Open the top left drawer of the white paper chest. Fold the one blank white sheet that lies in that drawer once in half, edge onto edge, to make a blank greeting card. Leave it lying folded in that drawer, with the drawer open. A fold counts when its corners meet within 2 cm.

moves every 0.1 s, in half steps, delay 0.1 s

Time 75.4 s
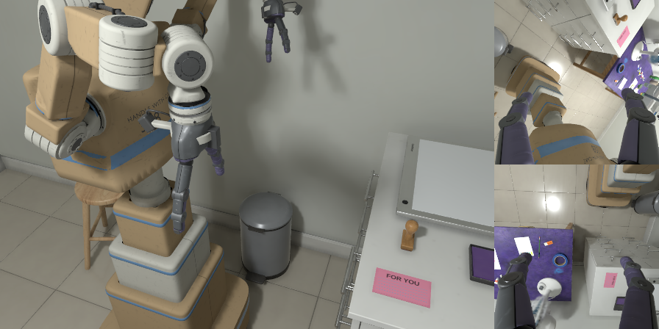C537 R477612380500600500537500593126t500426646i500574647e429553414 L521620544508582443538445426126t500575646i500426647e474577623

L610574504435408552500
L603594509434408562500
R496498499 L592610512436410569500
L575624514439412572500e496644499
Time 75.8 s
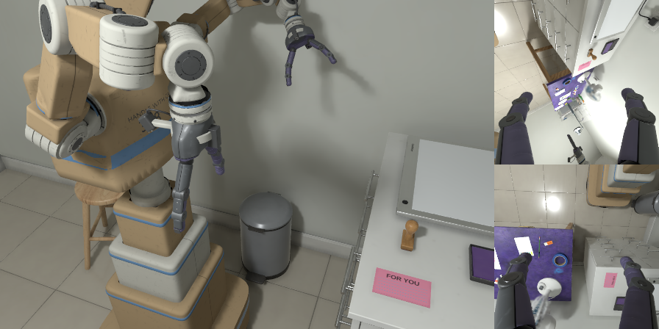C537 R477612380500600500537500593126t500426646i500574647e429552414 L545636544526556421588453496126t500575646i500426647e480607631

L555632513445418571500e485638490
L539638507446424570500e481628479
L522636505451430566500e474610475
L507628501458438562500e472596471
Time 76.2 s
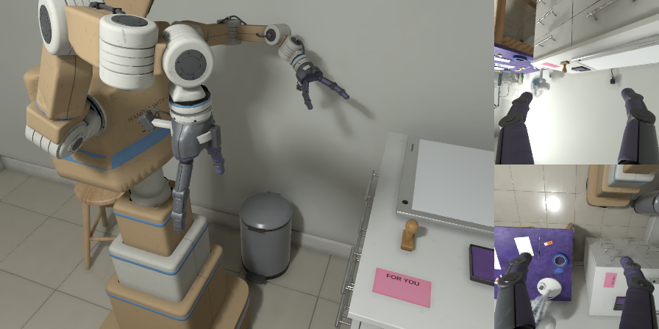C537 R477612380500600500537500593126t500426646i500574647e429553414 L560664547547542423581514557126t500575646i500426647e477635629

L494608498467450551500e472578471
L487590494474460540500e475562474
L485568493480470530500e481544479
L488546492486478522500
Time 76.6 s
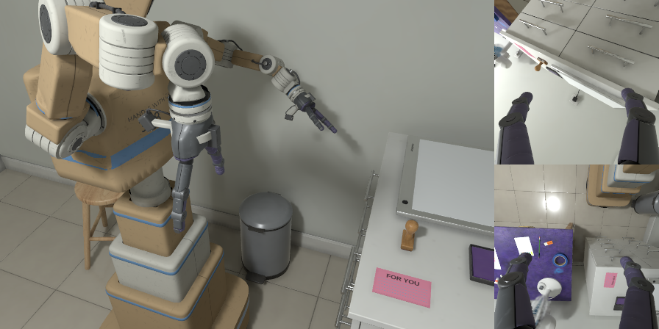C537 R477612380500600500537500593126t500426646i500574647e429552414 L560689547558544432541556572126t500575646i500426647e471652623

L493520496
L496502499497496503500
L497498500
hold
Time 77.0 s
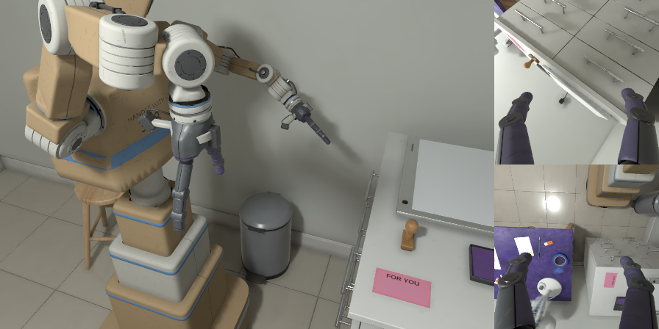C537 R477612380500600500537500593126t500426646i500574647e429552414 L559696546560546435527565571126t500575646i500426647e469656621

hold
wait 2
L496492499
hold
L496494499
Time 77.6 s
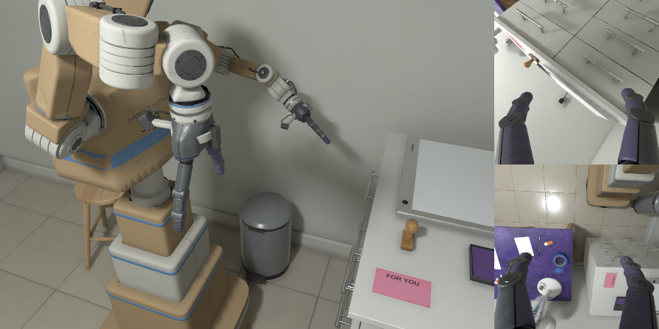C537 R477612380500600500537500593126t500426646i500574647e429552414 L559695546560546435527565571126t500575646i500426647e469656621

hold
hold
L508510494496490507500t500498500i500502500
L522526487490478515500t500488500i500512500
L535540480482466521500t500488500i500512500
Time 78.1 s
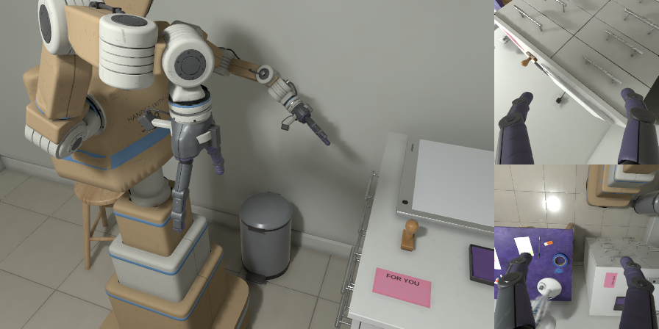C537 R477612380500600500537500593126t500426646i500574647e429552414 L560697546562547437521567571126t500573646i500427647e470657621

L543552477476458525500t500489500i500511500
L546556476474454525500t500493500i500511500
L548556475472452524500t500494500i500511500
L546556474471452522500t500495500i500511500
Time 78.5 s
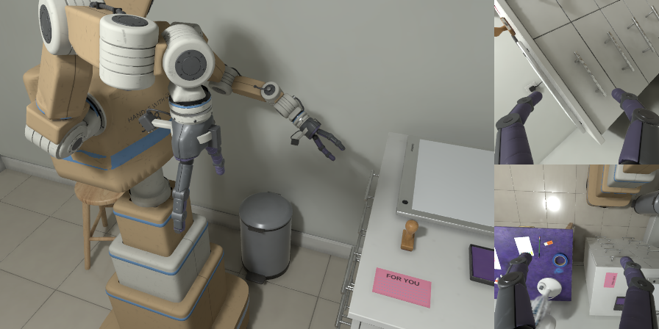C537 R477612380500600500537500593126t500426646i500574647e429552414 L570709541571549449488580559100t500559646i500443647e472669607

L546558474469452521500t500494500i500511500
L542552478470454517500t500493500i500509500
L535544480476460513500t500492500i500504500
L526534485481470510500t500492500i500503500
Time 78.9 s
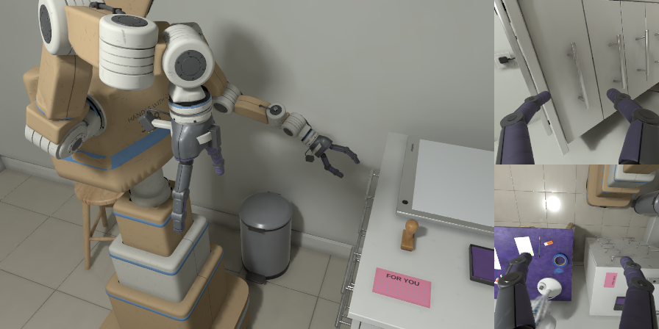C537 R477612380500600500537500593126t500426646i500574647e429552414 L580721536578550462460586532080t500551646i500455647e474678589

L518522491488480505500t500501500i500505500
L508510496493488502500t500490500i500523497
Lt500498500i500501500
Lt500497500
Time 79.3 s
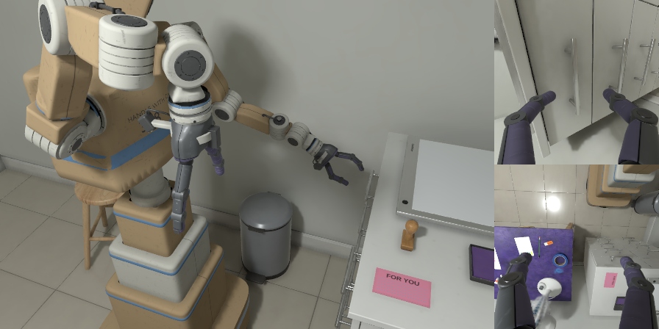C537 R477612380500600500537500593126t500426646i500574647e429552414 L584726534580550468453586519061t500544647i500466646e476680579

Lt500501500
hold
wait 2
L500498503
hold
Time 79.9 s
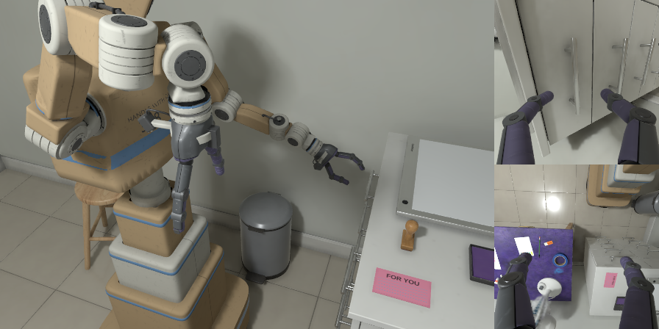C537 R477612380500600500537500593126t500426646i500574647e429552414 L584726534581550469453586519069t500544647i500458647e476680579

L499496502
hold
hold
L516508493t500489500i500512500
L537520484498500499500
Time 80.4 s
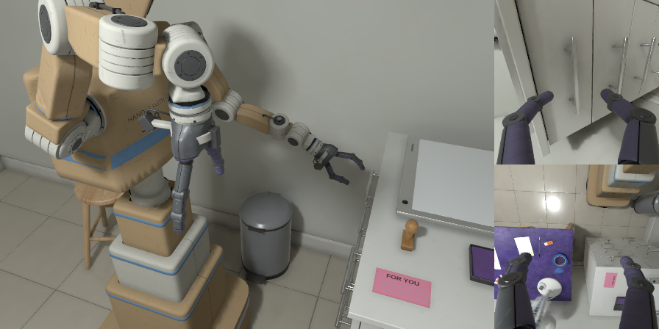C537 R477612380500600500537500593126t500426646i500574647e429552414 L584726534581550469453586519069t500544647i500458647e476680579

L547524479t500488499i500512499
L545524481t500487499i500513499
L537518484t500487500i500512500
L525512489t500488500i500512500
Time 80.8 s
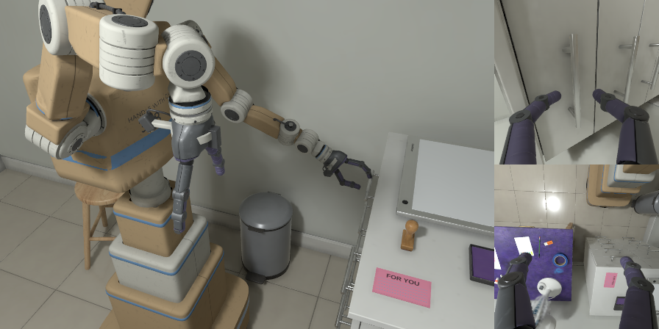C537 R477612380500600500537500593126t500426646i500574647e429552414 L594731531581549468454587518043t500530646i500471646e486676570

L515506495t500498500i500501500
L508502496t500490496i500514495
Lt500496500i500505500
Lt500488496i500517494
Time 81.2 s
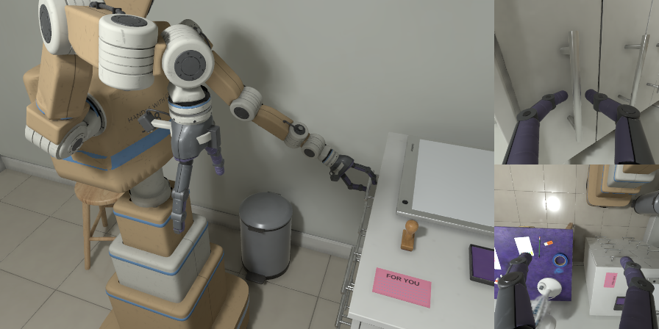C537 R477612380500600500537500593126t500426646i500574647e429552414 L598734529581549468454587518023t500520646i500481646e493671564

Lt500480491i500528485
Lt500497499i500505499
Lt500493498i500511496
Lt500484492i500524487
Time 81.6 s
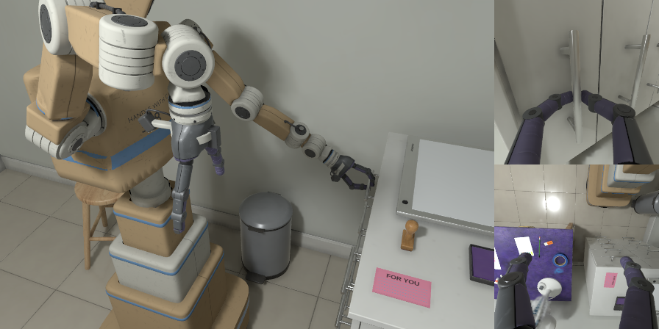C537 R477612380500600500537500593126t500426646i500574647e429552414 L598734528581550468454587519004t500511644i500491643e494670564

Lt500473483i500538473
Lt500473483
Lt500472483i500538473
hold
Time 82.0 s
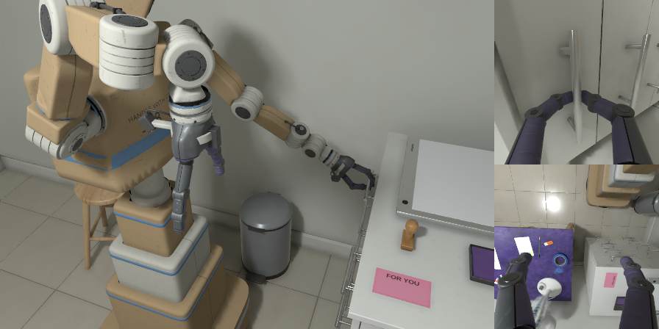C537 R477612380500600500537500593126t500426646i500574647e429552414 L598734528581550468454587519001t500510643i500493643e494670564

Lt500475485i500532475
hold
Lt500508503i500495505
Lt500508503i500496505
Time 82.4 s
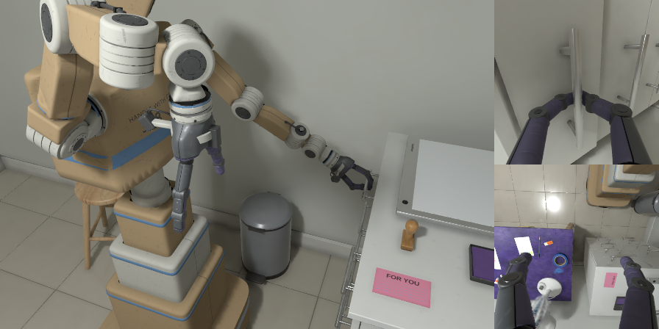C537 R477612380500600500537500593126t500426646i500574647e429552414 L598735529581550468454587519000t500507643i500499642e494670564

L490490502t500501501i500499501
L482498506t500483492i500519488
L471500512t500471483i500534473
L456498518t500470481i500539467
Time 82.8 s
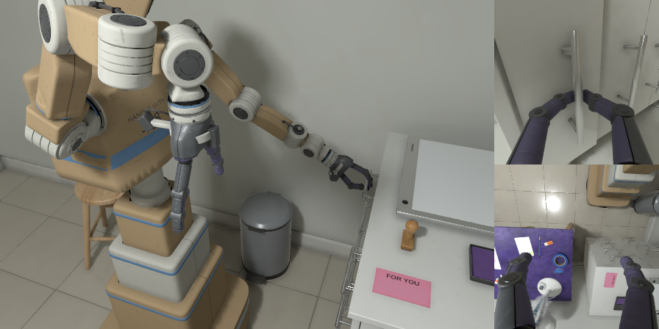C537 R477612380500600500537500593126t500426646i500574647e429552414 L597734529581550468454587518000t500511645i500495645e492672565

L433496527t500471481i500539467
L417490532t500474483i500535471
L411492534
L404492536t500502501i500499502
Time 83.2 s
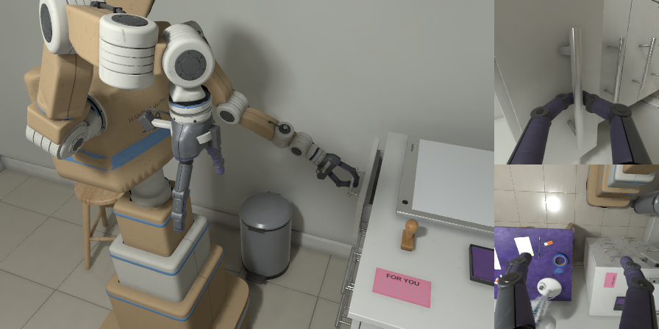C537 R477612380500600500537500593126t500426646i500574647e429552414 L585735534581550468454587519000t500508644i500500643e478680575

L401494536t500489495i500516491
L401494536t500500501i500500501
L401496536t500487493i500518489
L401496536t500476485i500532475
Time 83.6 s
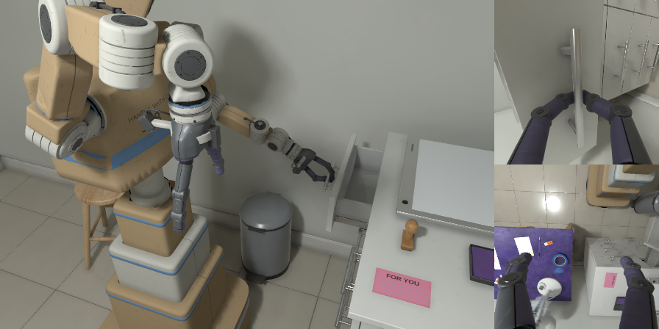C537 R477612380500600500537500593126t500426646i500574647e429552414 L565734542581550468453587519000t500510645i500499644e458683587

L401498536t500470480i500539466
L399496535i500536468
L399494535i500536469
L401494536
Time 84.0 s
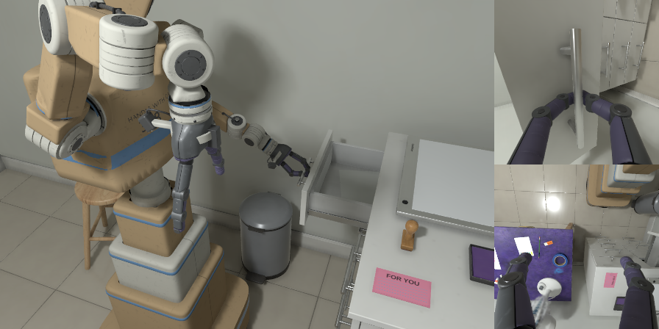C537 R477612380500600500537500593126t500426646i500574647e429552414 L544734550581550468453587518000t500508644i500501643e439680596

L409494533
L419496528
L437496522
L452496517i500537468
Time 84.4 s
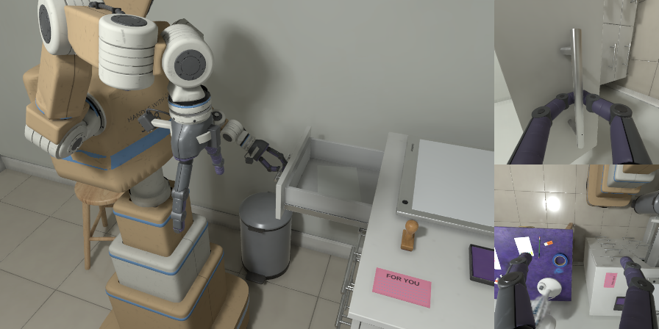C537 R477612380500600500537500593126t500426646i500574647e429552414 L525734557581550468454587519000t500509644i500500644e424673602

L467496511
L479496506
L487496502
hold
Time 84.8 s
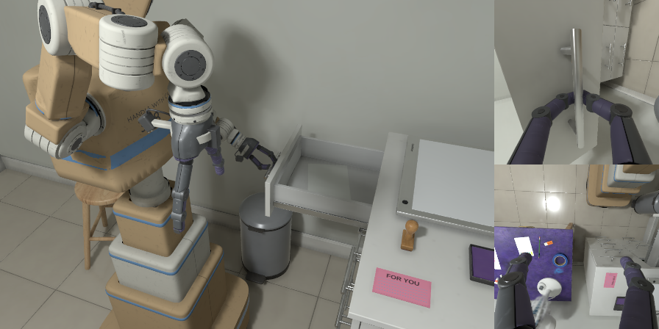C537 R477612380500600500537500593126t500426646i500574647e429553414 L518734560581550468454587518000t500509644i500500644e419669604

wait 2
Lt500486493i500516489
Lt500503501i500493502
Lt500516502i500480503
Lt500527502i500468503
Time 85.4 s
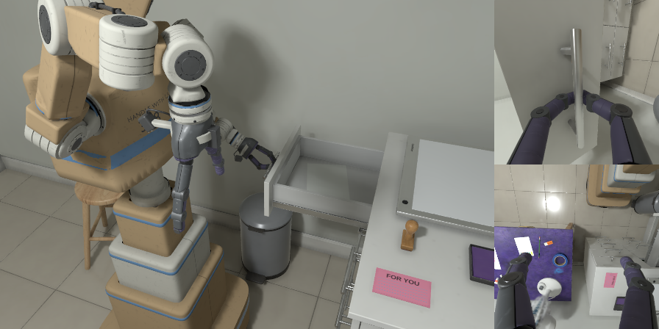C537 R477612380500600500537500593126t500426646i500574647e429553414 L517734560581549468454587518000t500511645i500497644e418669604

Lt500522501
Lt500511500
hold
hold
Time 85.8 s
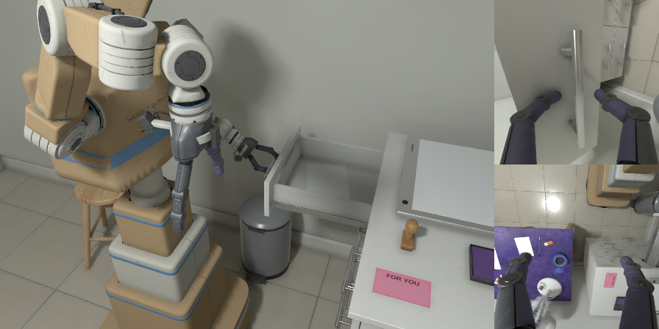C537 R477612380500600500537500593126t500426646i500574647e429553414 L517734560581550468454587518049t500534646i500469647e418669604

Li500498500
L497498500i500498500
L493496502i500498500
L490496502
L485494505
L477492509
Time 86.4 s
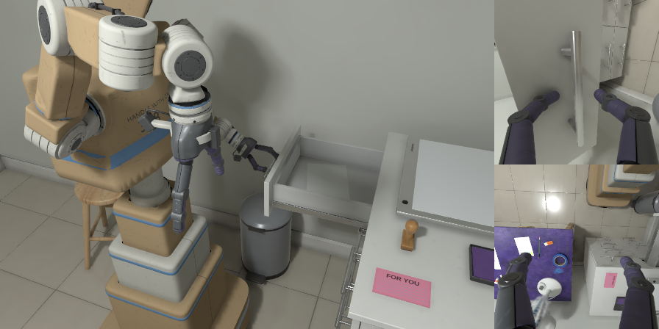C537 R477612380500600500537500593126t500426646i500574647e429553414 L516734560581550468454587518050t500534646i500467647e417668604

L472488511
L470484511
L475460511498500499500
L486422507498500496500
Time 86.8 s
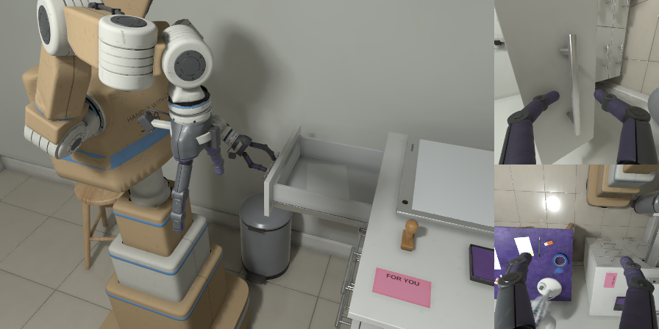C537 R477612380500600500537500593126t500426646i500574647e429553414 L511732562581550468454587518051t500534646i500467647e413665606

L500398500498500493500
L516394493
L543408484
L570434473500500503500
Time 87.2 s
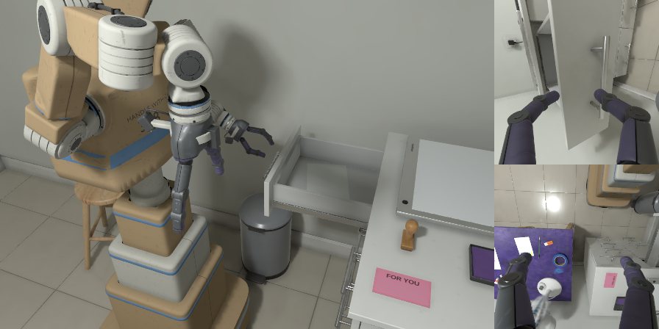C537 R477612380500600500537500593126t500426646i500574647e429553413 L511713563582547468456588517051t500534646i500467647e409657612

L583458461502500513500
L576478454506500524500
L560488457511502528500
L546492461512502529500
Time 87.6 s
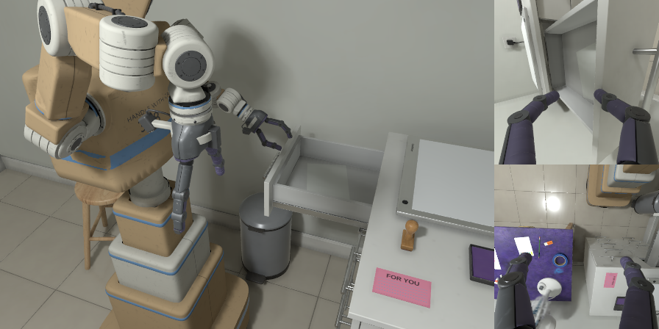C537 R477612380500600500537500593126t500426646i500574647e429553413 L527704554577555469448583519051t500534646i500467647e428665615

L538496464511502528500
L530500468509500526500
L528502474511498525500
L528502476509498523500
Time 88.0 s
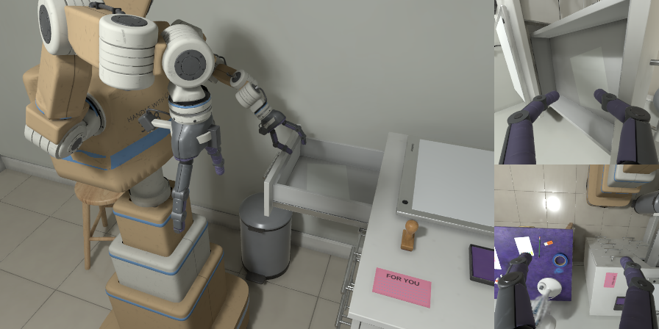C537 R477612380500600500537500593126t500426646i500574647e429553414 L536703545565571473434570526051t500534646i500467647e465661619

L526502467508500525500e630476424
L523502457508502528500e632444428
L525500464511500528500e617424439
L522498474509500521500e578436451
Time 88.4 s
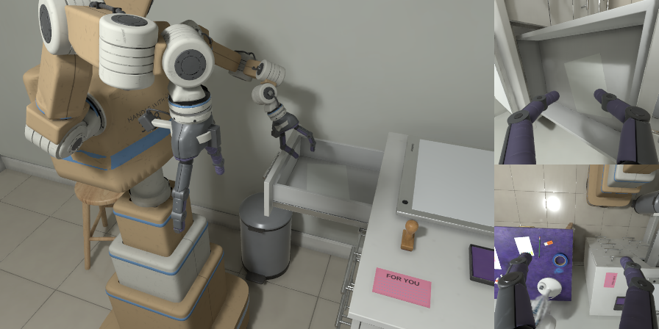C537 R477612380500600500537500593126t500426646i500574647e429552414 L542704539553582478423557530051t500534646i500467647e494654605

L515494479507500514500e550458463
L505494488502500507500e522482477
Le508494491
hold
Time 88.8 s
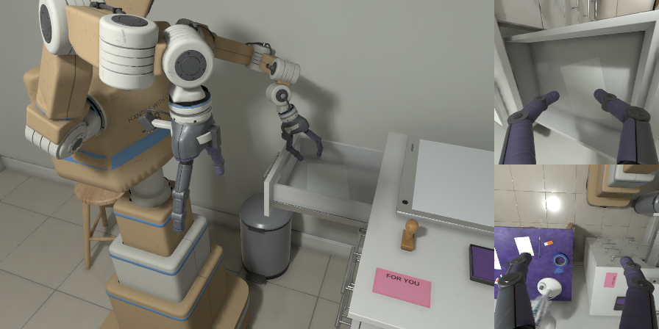C537 R477612380500600500537500593126t500426646i500574647e429552414 L545704535544588483418547532051t500534646i500467647e505644598

hold
hold
hold
L497498497
hold
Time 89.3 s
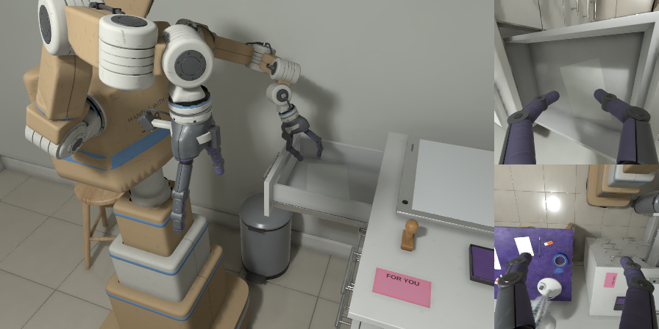C537 R477612380500600500537500593126t500426646i500574647e429552414 L545704535543588483418547532051t500534646i500467647e506644598

hold
L494504500501514496500t500502500i500498500e491498516
L492512504503528490500t500514500i500486500
L492514509507538482500t500526500i500474500
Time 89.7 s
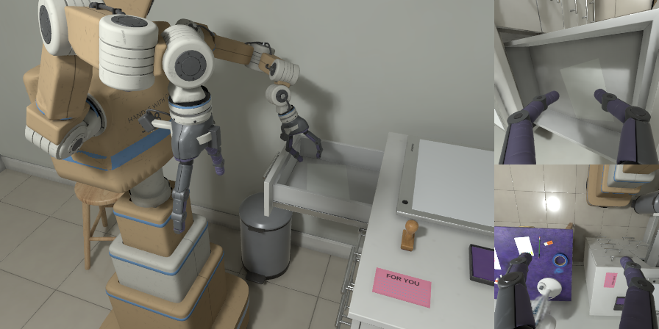C537 R477612380500600500537500593126t500426646i500574647e429552414 L545706534544588481421548538052t500535646i500466647e505644599

L496512515511546475500t500535500i500465500
L496506520515548470500t500526500i500470499
L497500521517544467500i500482499
L498496524523542464500t500506499
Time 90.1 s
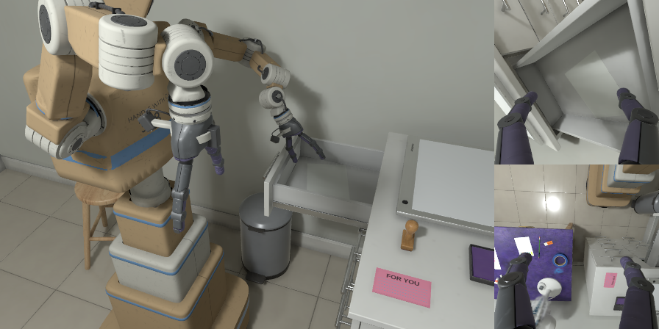C537 R477612380500600500537500593126t500426646i500574647e429552414 L544708537552581473447555564124t500571647i500430647e497644610

L498494524525538464500t500503499
L500496521528532466500
L504504520536524467500
L511520512545514475500e505534475
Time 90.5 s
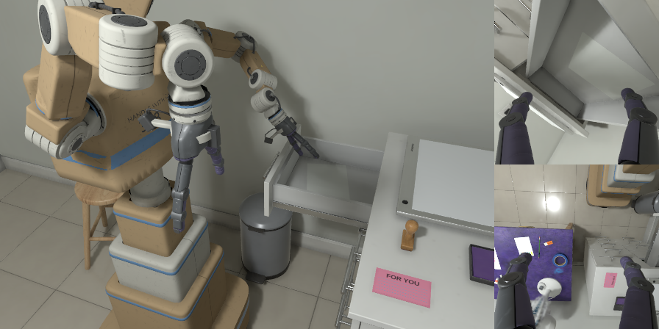C537 R477612380500600500537500593126t500426646i500574647e429552414 L545708543564572474480549585126t500574646i500426647e490642618

L520536501553502484500e522556443
L533536483552496497500e520586412
L538532474549490507500e508606386
L541524477545488515500e498604370
